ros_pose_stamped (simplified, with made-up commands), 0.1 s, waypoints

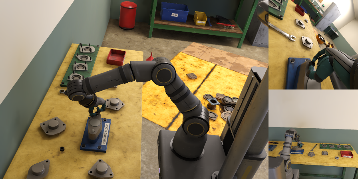R 458 -52 70, -2 -2 -100, -69 -73 3, 5, tips 14 26 90, 16 51 91, 6 36 57. Base. Camera 355 809 836, -4 -81 -58, -99 -3 11
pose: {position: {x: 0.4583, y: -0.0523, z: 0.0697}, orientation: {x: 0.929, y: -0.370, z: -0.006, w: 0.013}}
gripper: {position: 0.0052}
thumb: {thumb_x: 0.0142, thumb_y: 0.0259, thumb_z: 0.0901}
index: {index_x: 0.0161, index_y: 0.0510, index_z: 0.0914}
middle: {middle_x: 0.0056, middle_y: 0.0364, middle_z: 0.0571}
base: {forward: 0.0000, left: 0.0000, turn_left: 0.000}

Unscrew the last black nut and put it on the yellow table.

pose: {position: {x: 0.4585, y: -0.0547, z: 0.0697}, orientation: {x: 0.994, y: 0.111, z: 0.002, w: 0.014}}
gripper: {position: 0.0000}
thumb: {thumb_x: 0.0163, thumb_y: 0.0414, thumb_z: 0.0819}
index: {index_x: 0.0180, index_y: 0.0350, index_z: 0.0821}
middle: {middle_x: 0.0056, middle_y: 0.0364, middle_z: 0.0545}
base: {forward: 0.0004, left: 0.0006, turn_left: 0.000}
